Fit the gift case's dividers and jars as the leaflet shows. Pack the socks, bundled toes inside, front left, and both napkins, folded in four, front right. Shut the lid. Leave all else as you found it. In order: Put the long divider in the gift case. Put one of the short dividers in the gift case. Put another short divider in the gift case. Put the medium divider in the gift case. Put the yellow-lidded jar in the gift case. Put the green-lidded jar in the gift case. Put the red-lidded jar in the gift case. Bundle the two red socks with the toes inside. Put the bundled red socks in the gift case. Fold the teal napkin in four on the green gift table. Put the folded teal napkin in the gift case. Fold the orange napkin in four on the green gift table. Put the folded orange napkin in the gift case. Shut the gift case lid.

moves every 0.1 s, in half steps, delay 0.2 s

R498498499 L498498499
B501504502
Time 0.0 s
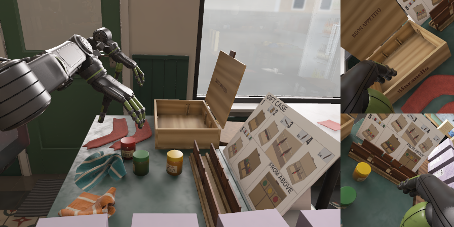C523 R468576420501600500600499497096t515488623i521606624m504606625r487607622l472604602e441533343 L457580525500600500400500504096t515512623i521394624m504394625r487393622l472396602e378580538

B504514509
B508526517
B511537524
B513545528
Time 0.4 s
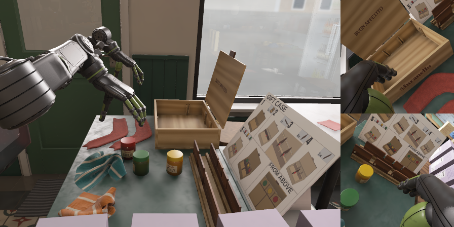C523 R469576425501600500600499498096t515488623i521606624m504606625r487607622l472604602e443533347 L456579530500600501400500503096t515512623i521394624m504394625r487393622l472396602e377581540

B514548530
L498498499 B513545528
B511538524
R497496486 B508529519
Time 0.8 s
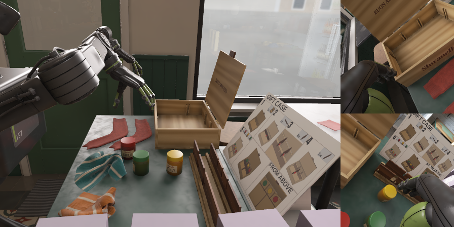C523 R473577455500600499600500507096t515488623i521606624m504606625r487607622l472604602e453533372 L451581559500600499400500494096t515512623i521394624m504394625r487393622l472396602e372581559

B504516511
B503506506
B509507514
B519516531
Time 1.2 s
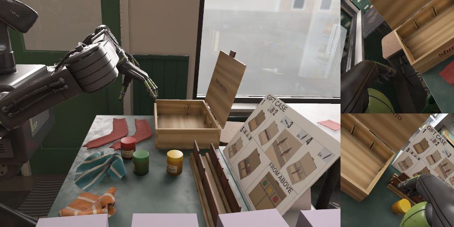C523 R474577471500600499599500512096t515488623i521606624m504606625r487607622l472604602e459533389 L447581573500600499401500489096t515512623i521394624m504394625r487393622l472396602e367580572

B529527547
B535535558
B539539564
B539539564
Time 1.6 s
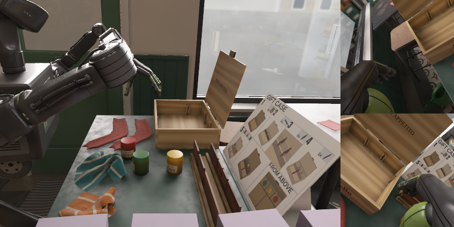C523 R478576489501600500597499522096t515488623i521606624m504606625r487607622l472604602e469533405 L440580588500600500402500479096t515512623i521394624m504394625r487393622l472396602e362581579

B536535559
B529528549
B521521537
B511511520
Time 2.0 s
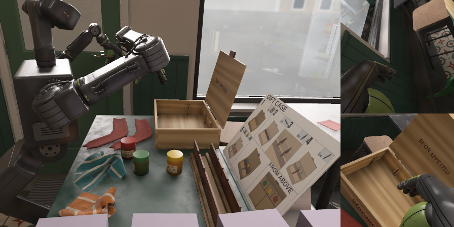C523 R481577529500600499591500541096t515488623i521606624m504606625r487607622l472604602e488533443 L425581619500600499408499461096t515512623i521394624m504394625r487393622l472396602e349581593

hold
hold
hold
hold
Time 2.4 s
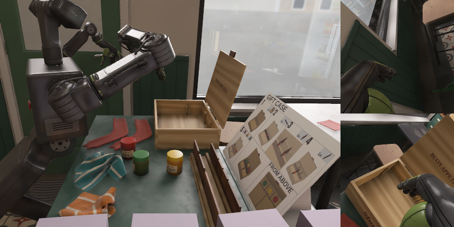C523 R479576538501600500589500545096t515488623i521606624m504606625r487607622l472604602e493533458 L419580625500600500410500456096t515512623i521394624m504394625r487393622l472396602e343581598

hold
hold
hold
hold
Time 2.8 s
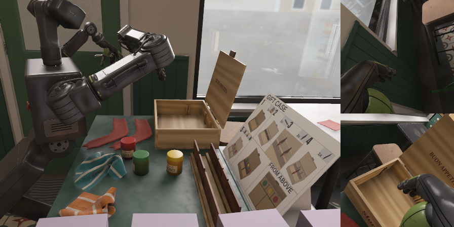C523 R480577538501600500589500545096t515488623i521606624m504606625r487607622l472604602e493533458 L419580625500600500410500456096t515512623i521394624m504394625r487393622l472396602e344580597

hold
hold
hold
R497500498501500503500
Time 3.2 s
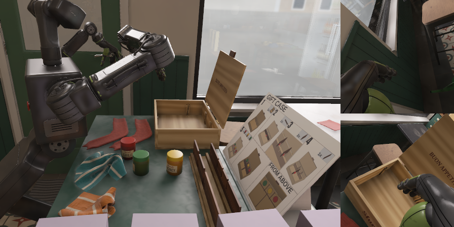C523 R480576538501600500589500545096t515488623i521606624m504606625r487607622l472604602e493533458 L419580625500600500410500456096t515512623i521394624m504394625r487393622l472396602e344580597

R496502495501502506500
R494506494502502511500e502498494
R491508492504504517500e500492488
R485508490506506520500e502494487
R480508490505508525500e504496483
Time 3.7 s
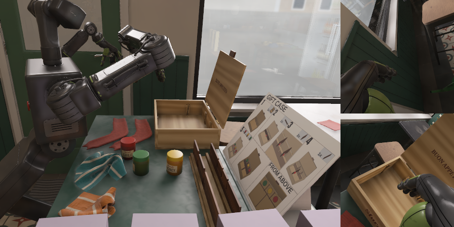C523 R479578538496600501590503544096t515488623i521606624m504606625r487607622l472604602e494533457 L419580625500600500410500456096t515512623i521394624m504394625r487393622l472396602e344580597

R479508489506510530500e505496482
R477508487509512534500e505494477
R473504487508516539500e506494473
R468500486509518544500e505494470
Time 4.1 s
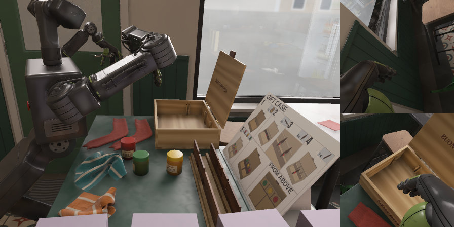C523 R474580536477597505590519539096t515488623i521606624m504606625r487607622l472604602e494532452 L419580625500600500410500456096t515512623i521394624m504394625r487393622l472396602e344580598

R465494487512522548500e506494466
R464486489511528553500e505496463
R465478491512532558500e505496460
R470468495512536563500e504496457
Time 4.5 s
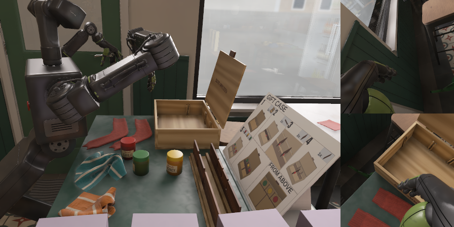C523 R466580534449584518584545529096t515488623i521606624m504606625r487607622l472604602e496531445 L419580625500600500410500456096t515512623i521394624m504394625r487393622l472396602e344580597

R476456496511540567500e503496454
R484448499512544570500e503498452
R493438503511548574500e502500449
R508428505511552579500e501502448
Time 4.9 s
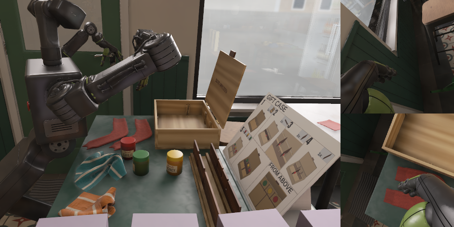C523 R458572535424550542560579514096t515488623i521606624m504606625r487607622l472604602e497530435 L419580625500600500410500456096t515512623i521394624m504394625r487393622l472396602e344581597

R528422504511558581500e500504445
R547420502509560585500e498506441
R566422498509560589500e496506445
R585430491509562592500e494508443
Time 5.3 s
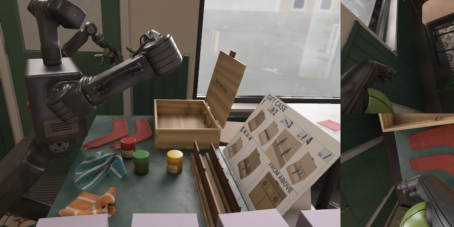C523 R461555537434500575509599508096t515488623i521606624m504606625r487607622l472604602e497530423 L419580625500600500410500456096t515512623i521394624m504394625r487393622l472396602e344581597

R603438481508564594500e492512440
R618452469507566595500e491514441
R627470456508564598500e488514442
R633490443508564601500e487518444
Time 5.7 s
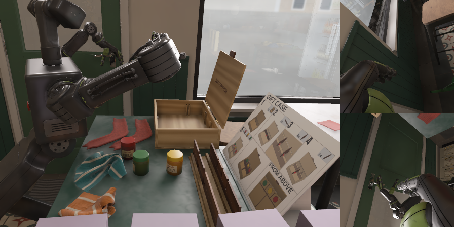C523 R481538537490466594449583524096t515488623i521606624m504606625r487607622l472604602e496532410 L419580625500600500410500456096t515512623i521394624m504394625r487393622l472396602e344581597

R631514430508564601500e486520445
R623532418508564601500e483522446
R621548402511568605500e481526445
R615550389517572599500e482530447
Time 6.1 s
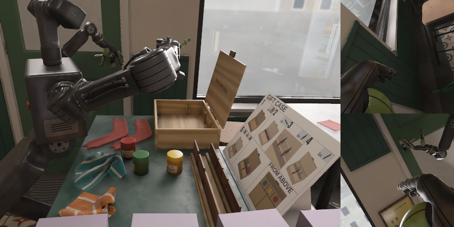C523 R509535527550476583425536556096t515488623i521606624m504606625r487607622l472604602e493536397 L419580625500600500410500456096t515512623i521394624m504394625r487393622l472396602e344581597

R601544385520572587500
R584542383522568576500
R566546381523566570500
R549550381523566567500
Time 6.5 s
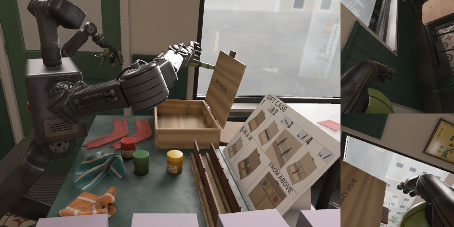C523 R539549500587531540467476591096t515488623i521606624m504606625r487607622l472604602e488542385 L419580625500600500410500456096t515512623i521394624m504394625r487393622l472396602e344581597

R534550386523564563500
R520552392522560557500
R507550397521558552500
R496548404519556548500
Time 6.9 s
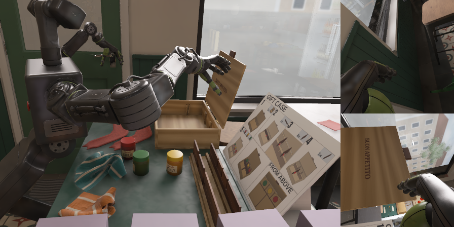C523 R550562473571570508531458585096t515488623i521606624m504606625r487607622l472604602e484549377 L419580625500600500410500456096t515512623i521394624m504394625r487393622l472396602e344581597

R489546411518552545500
R483542420516548541500
R479538429512544536500
R475532439510540533500
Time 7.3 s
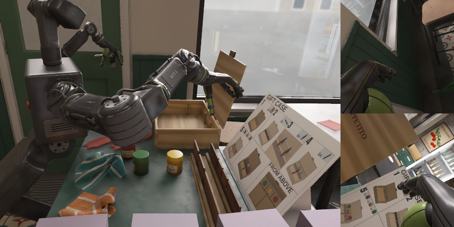C523 R549574452541591498576467556096t515488623i521606624m504606625r487607622l472604602e480555371 L419580625500600500410500456096t515512623i521394624m504394625r487393622l472396602e344581597

R476528446508536529500
R477524454506530523500
R479520463506526520500
R482516469504520517500
